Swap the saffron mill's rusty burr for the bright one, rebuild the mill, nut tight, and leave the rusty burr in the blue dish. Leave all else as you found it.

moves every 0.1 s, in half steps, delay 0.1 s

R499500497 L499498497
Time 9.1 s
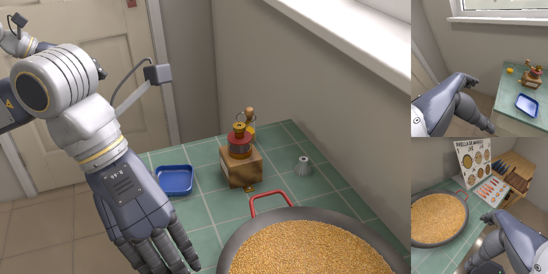C536 R480596329513595529549519415096t515488623i521606624m504606625r487607622l472604602e394575365 L416603457548581467442501419096t515512623i521394624m504394625r487393622l472396602e341626423

R499494497 L499492497
R499480497e502482501 L499480497e502482501
R499466497e500466500 L499466497e499466497
R499462497e500462500 L499462497e499460495
R498472496e500470500 L498470496e499470497
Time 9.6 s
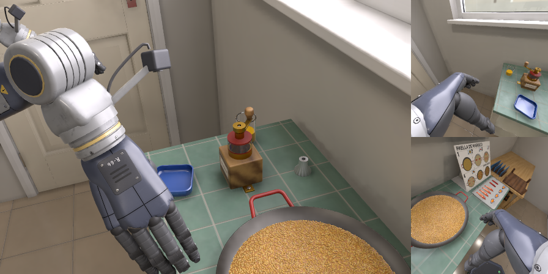C536 R480590329513595529549519415096t515488623i521606624m504606625r487607622l472604602e395569365 L416597457548581467442501419096t515512623i521394624m504394625r487393622l472396602e341619423

R499486497 L499484497e500486500
hold
hold
hold
hold
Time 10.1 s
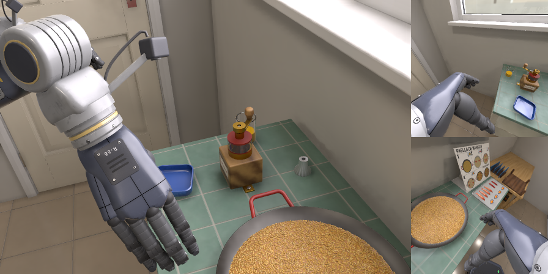C536 R480588329513595529549519415096t515488623i521606624m504606625r487607622l472604602e394567365 L416595457548581467442501419096t515512623i521394624m504394625r487393622l472396602e341618423

hold
B503500493
B508500481
B514499466
B519498453
B523498442
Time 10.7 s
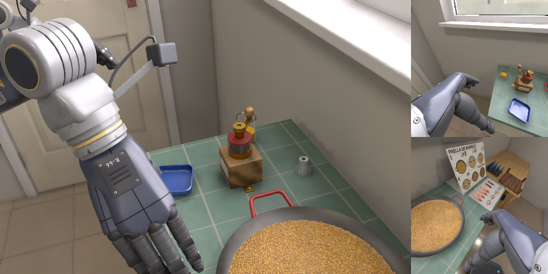C536 R485588319515595527541519411096t515488623i521606624m504606625r487607622l472604602e403567363 L433595452545581463434501425096t515512623i521394624m504394625r487393622l472396602e356618425

B527497434
B529497430
B529497428
B528497429
B526497434
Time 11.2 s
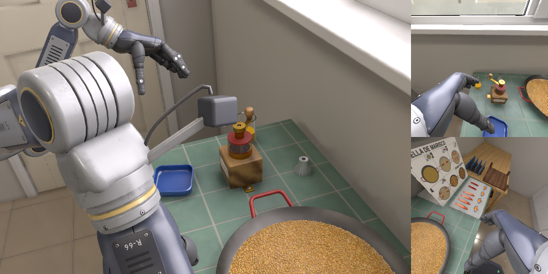C536 R493588290522595522516519403096t515488623i521606624m504606625r487607622l472604602e425567353 L478595431533581452417501444096t515512623i521394624m504394625r487393622l472396602e396618426

B523498443
B519498453
B514499466
B508499480
R494498499
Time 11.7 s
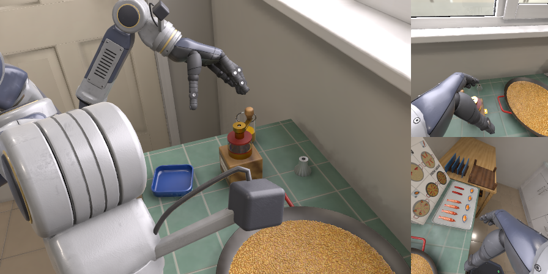C536 R494589271525595519500519402096t515488623i521606624m504606625r487607622l472604602e437567344 L501595413525582448409501458096t515512623i521394624m504394625r487393622l472396602e419618421

hold
hold
hold
L502500497
hold
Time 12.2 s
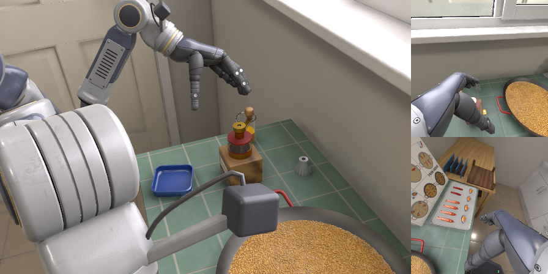C536 R494588271525595519500519402096t515488623i521606624m504606625r487607622l472604602e437567344 L501595413525581448409501458096t515512623i521394624m504394625r487393622l472396602e419618421

hold
hold
hold
hold
Li501500500m501500500r500516501l500505502
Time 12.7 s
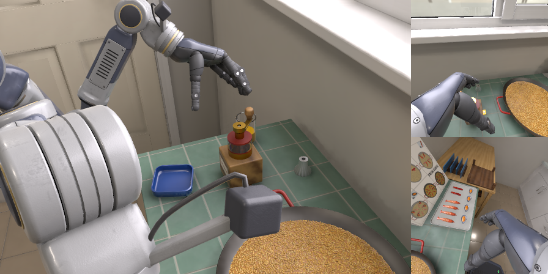C536 R494588271525595519500519402096t515488623i521606624m504606625r487607622l472604602e437567344 L501595413525581448409501458096t515512623i521394624m504394625r487393622l472396602e419618421

Li502500500r500543492l502529507
Li502500500m502500500r502561465l506557491
Lr503546448l507557463
Ll504531455
Ll500507469
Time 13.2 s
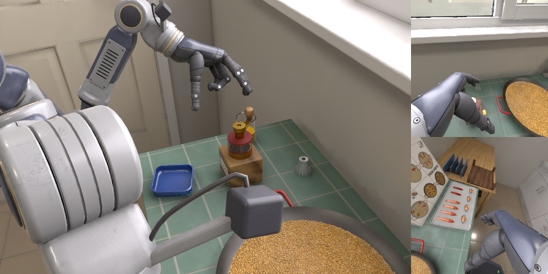C536 R494588271525595519500519402096t515488623i521606624m504606625r487607622l472604602e437567344 L501595413525581448409501458096t515512623i523394624m506394625r490460573l479462572e419618421

Ll500500490
Lt500498501i500504501m500502500r500499496l501499495
L501500498503504499500t500489501i500514501m500511500
L502502501507508500500t500489501i500514501m500512500
L505504503512512500500t500487500i501511500m500512500r500500499
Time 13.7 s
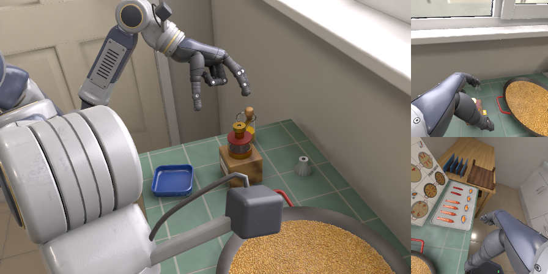C536 R494588271525595519500519402096t515488623i521606624m504606625r487607622l472604602e437567344 L501595413524583449408502461083t515503624i523407626m506403625r490459567l479461559e420617421

L507504504516516500500t500488500i501511500m500512500
L509506505520520498500t500487500i500511500m500512500
L509508505521522496500t500487500i500511500m500512500
L510510506523522497500t500495500i500501500m500502500
L509510508524522495500t501478497i499509499m500509498r500500498l500500499
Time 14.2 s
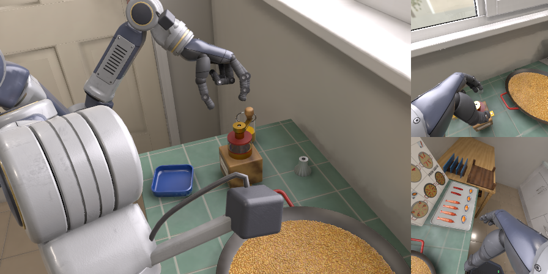C536 R494588271525595519500519402096t515488623i521606624m504606625r487607622l472604602e437567344 L504598416517591461403509480050t515485624i524422626m506420625r490460566l479461559e421615424

L509510508522524494500t500497500i500502500m500504500r499500500l500500501
L510510506522524494500t501484497i499512498m500511498r500500499l500500499
L510510506525522493500t499508501i500498500m500500501r500500501l500500501
L509510508523522492500m500498501
L509510508523524492500
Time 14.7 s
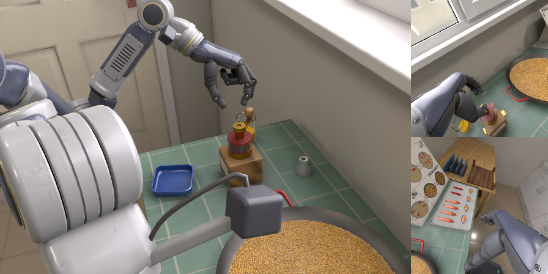C536 R494588271525595519500519402096t515488623i521606624m504606625r487607622l472604602e437567344 L507602419515596478401516504039t515479624i523426625m506425625r490460566l479461559e422613426

L510510506521524491500
L509510505519522490500
L506510506518518492500
L504508505515514495500
L503504502509510496500
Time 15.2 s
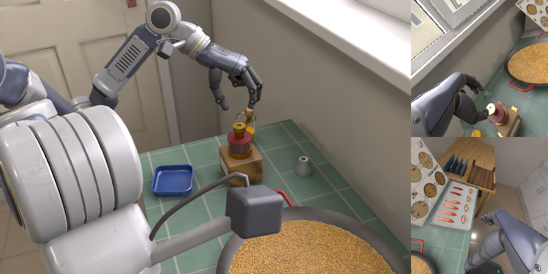C536 R494588271525595519500519402096t515488623i521606624m504606625r487607622l472604602e437567344 L510605422519598492406520526044t515483624i523424625m506424625r490460566l479461560e421613427

L502502501505506496500
hold
L497498498500500500500
hold
Lt500499500i500501500m500501500
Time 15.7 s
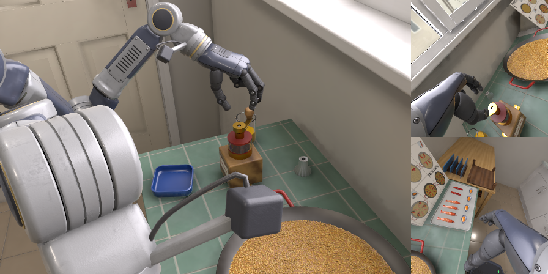C536 R494588271525595519500519402096t515488623i521606624m504606625r487607622l472604602e437567344 L510605422520598494407521529044t515483624i523424625m506424625r490460566l479461560e421613427

L499500497502502501500
L498504499502508504500
L497512498502514508500
L497518498505520512500
L497522498506526513500
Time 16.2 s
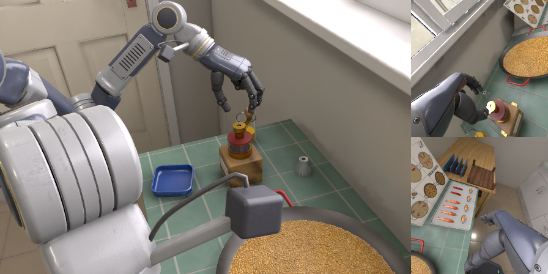C536 R494588271525595519500519402096t515488623i521606624m504606625r487607622l472604602e437567344 L510608422514599494409515539042t515482624i523425625m506425625r490460566l479461560e423611429

L498524499506528513500
L497524498508528514500e515476518
L497524498509526512500
L497524498507522508500
L498522496504518505500t500498500i500502500m500503500
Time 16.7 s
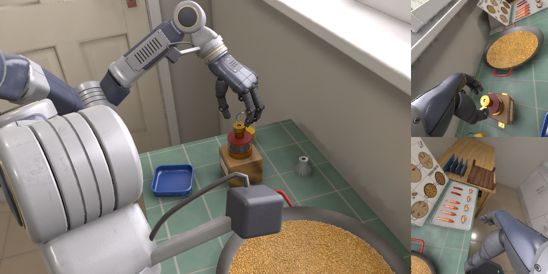C536 R494588271525595519500519402096t515488623i521606624m504606625r487607622l472604602e437567344 L509616423501600499421502561042t515482624i523425625m506425625r490460566l479461560e426606432

L498520496501514503500t501491499i500504500m500504499r500500499l500500499
L498518499500510500500t500499500i500501500m500502500r500500499l500501500
L498512499500506500500t501490498i500505499m500505498l500500499
Lt500502500i501500500m500499500r500500501l501500500
Lr500500501
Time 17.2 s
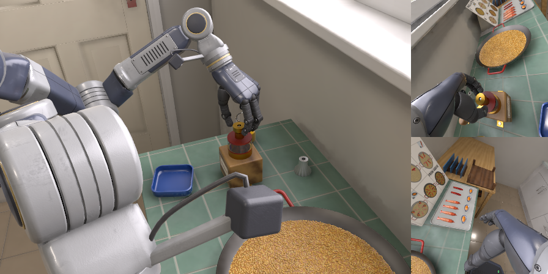C536 R494588271525595519500519402096t515488623i521606624m504606625r487607622l472604602e437567344 L509620423500600500426500567029t516474623i523430625m506430624r490460566l479461559e427606432

Lt499502501i500501501m500500501
Lt500497501i500504501m500504501
Li500505500
Lt500496500i500506500m500505500
Lt500497499i500503499m500502499r500500499
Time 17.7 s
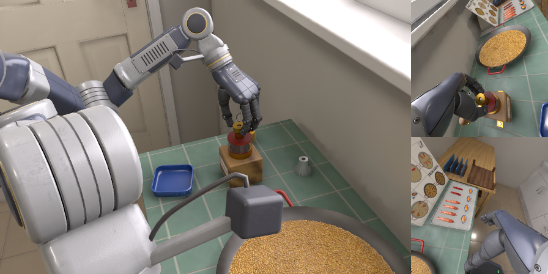C536 R494588271525595519500519402096t515488623i521606624m504606625r487607622l472604602e437567344 L510620422500600500426500567026t515473624i524433626m506432626r490460566l479461559e427606432

Lt501483495i499509497m500508496r500500498l500500499
Lt503471489i498515495m500514494r500500497l500500497
Lt505461481i497521492m499519491r500500497
Lt506460480i496522492m499520491r500500497l501500497
L498496496501482498500i496522492m499521491r500500497
L499496497501458498500t505465483i496520492m500520491r500500497l501499498
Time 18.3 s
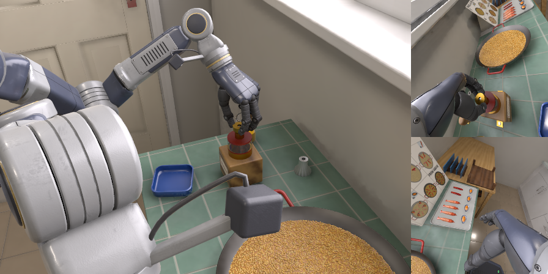C536 R494588271525595519500519402096t515488623i521606624m504606625r487607622l472604602e437567344 L509620422500600500422500563019t515469623i525436625m505434624r490460562l479461555e426607431

L498496496502428501500t504469487i497517494m501516494r500500497l500500498
L497498498502404501500t502476491i497513496m502512496l500500498
L497498498500394500500t501482494i497510497m501509497r500499497l500500498
L498498496500392500500t501488497i497507498m501507498l500499498e505520468
L497498498502390501500t500493498i498505498m501505498
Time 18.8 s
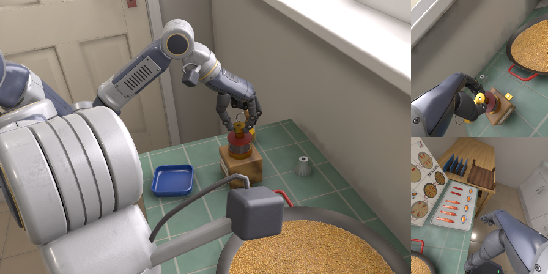C536 R494588270525595519500519402096t515488623i521606624m504606625r487607622l472604602e437567344 L510620422500600500401500483021t515470624i525436625m506433625r491459558l479460552e422615423

L497498498502390501500t501494499i498505499r499499499l500499499
L497498498502390501500m500507498l500499499
L497498498499392502500t501488497i498509498m500509497r499498499e567474476
L497498498499418502500t501483494i497512496m500511496
L494498499502452501500t500485495i497511496m500510496
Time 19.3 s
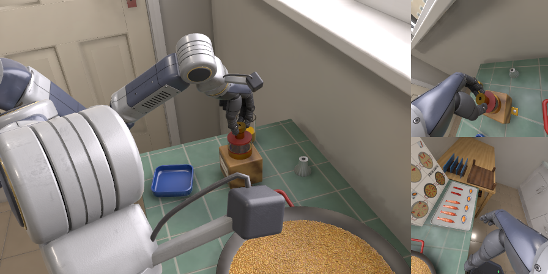C536 R494588271525595519500519402096t515488623i521606624m504606625r487607622l472604602e437567344 L510620422501600499456500410021t516470624i525435626m506433625r490457556l478459551e435612416

L494498499501470503500t500486496i498509497m500509497
L494498499501474503500t500485496i498510497m500509497
L497494498500476500500t500483494i497511496m500510496e524496475
L497494498499476502500i497511497e523512432
L494496499501476503500t500484495m500509497e523514416
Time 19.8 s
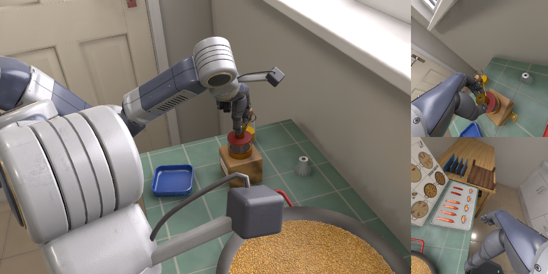C536 R494588271525595518500519402096t515488623i521606624m504606625r487607622l472604602e437567344 L510620422501600499481500402021t516470624i524435625m506434625r490457556l478459551e440612408

L494496499501476503500t500483495i498510497m500509497e522504430
L494496499501476503500e522498439
L494496499502464501500t500485495e530488425
L494496499500446500500t499486495i498509497m500508497e542472409
L495496497499438502500t499487496i498508498m500507498e546456409
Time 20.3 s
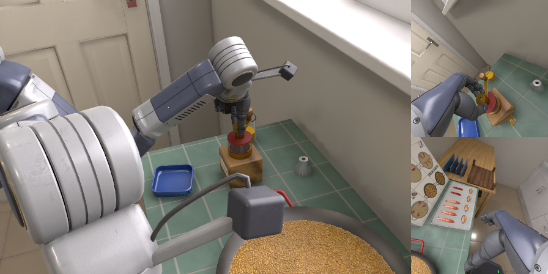C536 R494588271525595518500519402096t515488623i521606624m504606625r487607622l472604602e437567344 L510620422501600500514500401021t516471624i525436625m506434625r490457556l478459551e448611387

L495496497501440503500t499491498i499505499m500504499e548444421
L495496497501442503500t500498500i500501500m500501500e544438436
L494498494499462502500t500501500i500498500m500498500e533448447
L495498493500506500500t500501500i500497500m500497500e503486463
L496498495500548500500t500502500i499496500m500495500
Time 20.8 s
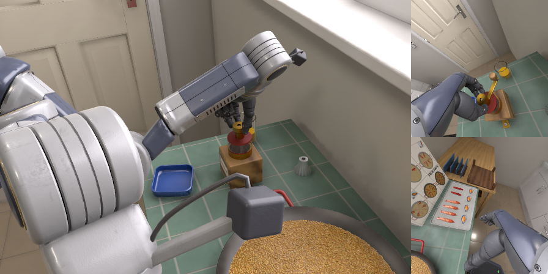C536 R494588271525595519500519402096t515488623i521606624m504606625r487607622l472604602e437567344 L510619422500600500547500411026t517473624i525433626m506433625r490457556l478459551e455600371

L498500496500582500500t500504500i499495500m500495500r500501501l500501501
L499500497500600500500t499504500m500497500r500502504l501503503
L498498499500604500500l500502505
L497498498500606500500r500501507
L497500498500606500500t499501500i499500500l500500502
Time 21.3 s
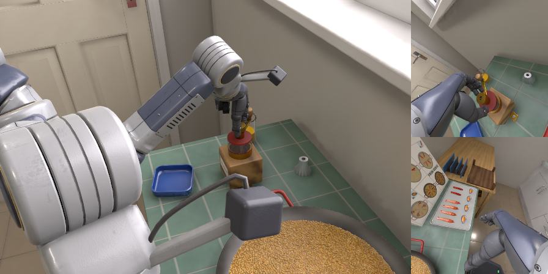C536 R494588271525595519500519402096t515488623i521606624m504606625r487607622l472604602e437567344 L510619422500600499460499408035t516478624i524428626m506428625r490460561l478461555e441614372

L497500501500606500500r500500504l501499503
L497498501500606500500r500500502
L497498501500606500500l501500502
L497500501498606499500r500500501l500500501
L497500501498606499500l500500501
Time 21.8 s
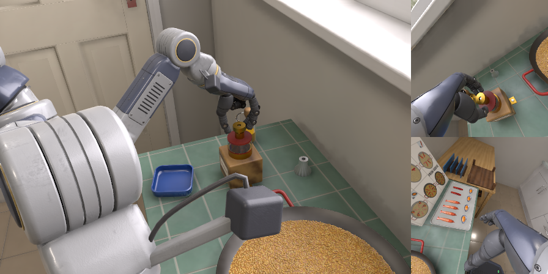C536 R494588271525595519500519402096t515488623i521606624m504606625r487607622l472604602e437567344 L509620422499600501401499484035t515478624i523428626m506428625r490460566l479461558e439617382

L497498501498606499500l500500501
L500498500497606501500e546460557
L500498500497606501500
L498496499498598499500
L497494501498576499500e506474582
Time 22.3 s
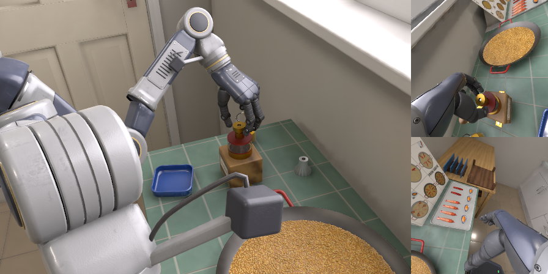C536 R494588271525595519500519402096t515488623i521606624m504606625r487607622l472604602e437567344 L510620422500600500431500573035t515478624i523428626m506428625r490460566l478461559e449607398

L498496499500558500500e482484598
L496500500500550500500e479480592
L497500501500552500500t500495500i500506500m501505500e488466581
L498500499499558502500e495452576
L498500499497554501500t500495500i500506500m500505500e501446566
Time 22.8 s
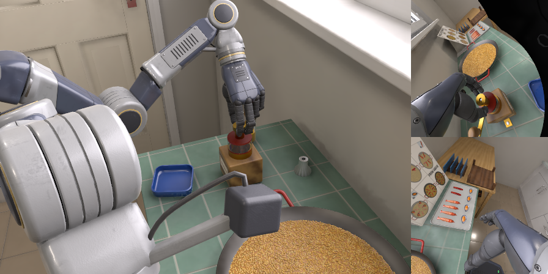C536 R494588271525595519500519402096t515488623i521606624m504606625r487607622l472604602e437567344 L510619422500600501479499598028t515475624i523433626m507432625r490460566l478461559e446600421

L498498499498536499500t500498500m500501500e502460540
L498498499500512500500t501483495i499509497m499508497r500500498l501500499
L497498498500480500500t503468487i498517494m499516493r500500497l501500497e479508516
L497498498500448500500t503464484i498519493m499518492
L497496498500418500500t502473489i498515495m500514494r500500497l501500497
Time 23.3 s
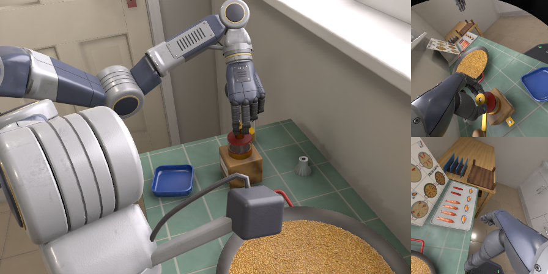C536 R494588271525595519500519402096t515488623i521606624m504606625r487607622l472604602e437567344 L510620423499600500477500597020t515470624i524437625m506434625r490460564l479461557e441598428

L498496496501398498500t502481494i498511497m500511496r500500497
L498496496501392498500t502483494i498509497m500510496l500500498
L497498498500392500500t503484495i498508497m500509497r500500497l500500498
L497498498500392500500t502487497i498507498m500508498l500499498
L497498498500392500500t502490497i498506498m500507498r500499497l500499498e470536460
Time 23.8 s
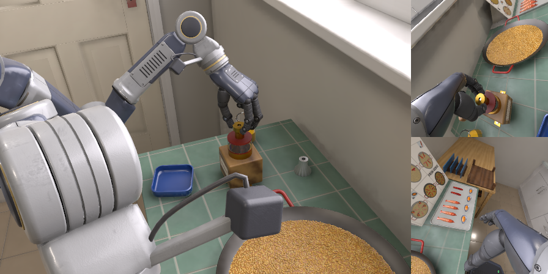C536 R494588271525595519500519402096t515488623i521606624m504606625r487607622l472604602e437567344 L509620422500600500406500534021t515471624i524436625m507433625r490460560l479460553e428616417

L497498498500392500500t502490498m499507498l500499498
L497498498500390500500t502491498m499508497r500499498
L497498498502390501500t502489497i499508498m499509497r500499498l500499499
L497498498501392503500t501487496i499509497m500510496
L497498498501392503500t501486496i499510497r500499499
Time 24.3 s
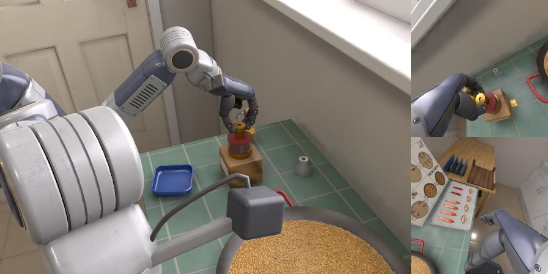C536 R494588271525595519500519402096t515488623i521606624m504606625r487607622l472604602e437567344 L510619422501600499422500437021t516470624i524435625m506434625r490458556l478458551e430619408

L497498498501398503500i498510497r500498499
L495496497502416501500t500485495i498510497
L495496497502436501500
L495496497501444503500e542480464
L497496498499444502500t500483495m499510496e546480425
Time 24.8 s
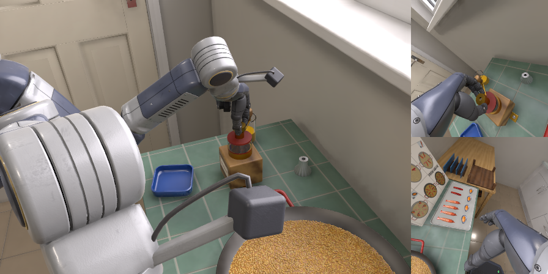C536 R494588271525595518500519402096t515488623i521606624m504606625r487607622l472604602e437567344 L510619422501600500485500401021t516471624i524436625m507434625r490457556l478458551e442614400

L497496498499440502500i498510497e548474398
L495496497499438502500e550462397
L495496497501436503500t501485496i498507498m500507498e550450411
L494496494501440503500t500494498i499503499m500503499e547440428
L494496494499444502500t500501500i500499500m500499500e544436445
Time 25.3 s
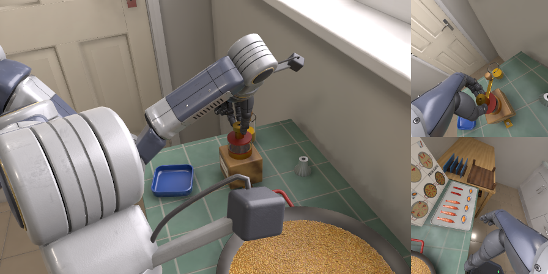C536 R494588271525595519500519402096t515488623i521606624m504606625r487607622l472604602e437567344 L510619422501600500541500409022t516472624i524436625m507435625r490457556l478458551e454603376

L494498494499464502500t500502500i500498500m500498500e531452467
L497498494t500502500i500497500m500496500
Lt500503500i500497500m500496500
L499498497500500500500t499504500i500495500m500496500r500502504l501502502
Lt499503500i500495500m500497500l501503503
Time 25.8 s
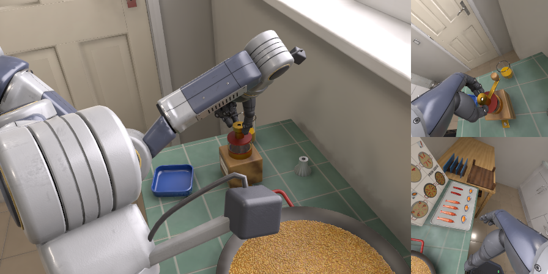C536 R494588271525595519500519402096t515488623i521606624m504606625r487607622l472604602e437567344 L510619422500600500555500417032t516477624i524431625m507430625r490457557l478459552e457598372

L499500497500502500500i500497500r500502507l500502505
L499500497500520500500e495506485
L501500498500542500500l500500503e481516468
L499500497500568500500r500500502e464532463
L499500497500592500500r500500502l501500502
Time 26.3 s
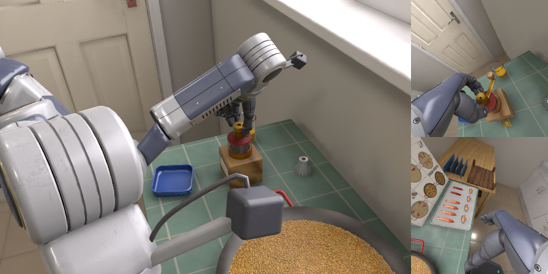C536 R494588271525595519500519402096t515488623i521606624m504606625r487607622l472604602e437567344 L510620422500600499528499404035t516478624i524428625m507428625r490459564l478461557e453602367

L497500498500604500500
L496500500500606500500r500500502l500500502
L497498501500606500500
L497498501501604498500l500500501
L496500500501604498500
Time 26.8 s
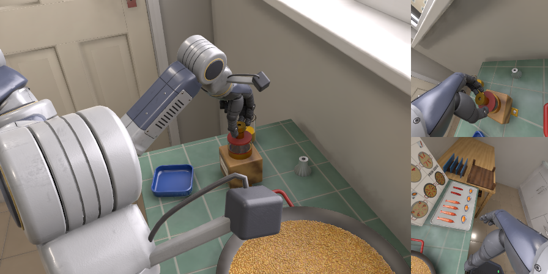C536 R494588271525595519500519402096t515488623i521606624m504606625r487607622l472604602e437567344 L510620422500600500435500424036t516478624i524428625m507428625r490459566l478461560e440615370

L495500501500606500500
L496498502500606500500
L499498502498606499500
L499500502497606501500
L497500501497606501500
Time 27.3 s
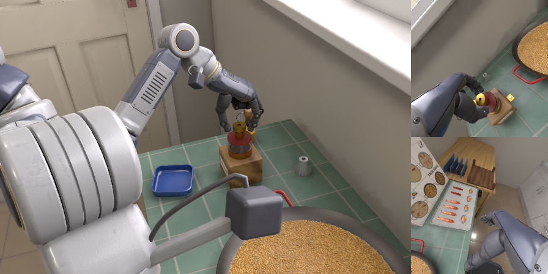C536 R494588271525595519500519402096t515488623i521606624m504606625r487607622l472604602e437567344 L510620422500600501401500513036t516478624i524428625m507428625r490459566l479461560e444614383

L498498499498606499500
L498498499498606499500
L499496502500588500500e516468583
L497496501500566500500e488484600
L496498500499554502500e477486600
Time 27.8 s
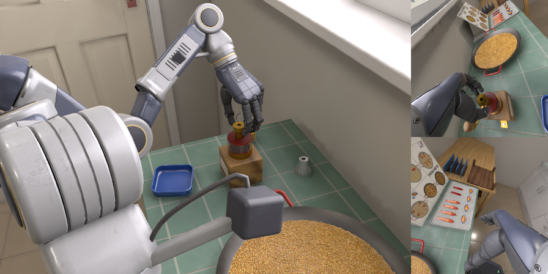C536 R494588271525595519500519402096t515488623i521606624m504606625r487607622l472604602e437567344 L511619423501600501445500584036t516478624i524428625m507428625r490459566l479461560e449606405

L496500500499550502500t499498500i500502500m500501500e481474588
L497500498499554502500t499495500i500505500m500505500e490460580
L498500499498560499500e499446573
L497500501498546499500t500495500i500505500m500505500e504452553
L497498501500526500500t500499500i500501500m500501500e504468530
